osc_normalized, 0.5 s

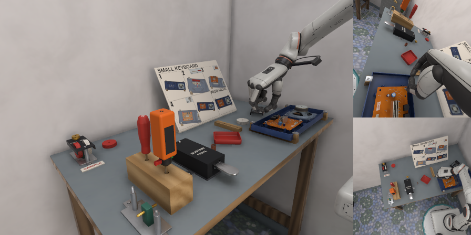R 512 7 85, 2 1 -100, 38 92 1, 0, tips 24 54 155, 26 77 157, 10 64 89, -14 61 80, -31 59 72. Camera 55 762 364, 77 -55 -33, -59 -80 -4

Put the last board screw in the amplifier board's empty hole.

[-0.477, -0.188, -0.035, 0.003, 0.002, 0.525, 1.00, 0.000, 0.000, 0.000, 0.000, 0.000, 0.000, 0.000, 0.000, 0.000, 0.000, 0.000, 0.000, 0.000, 0.000, 0.000]
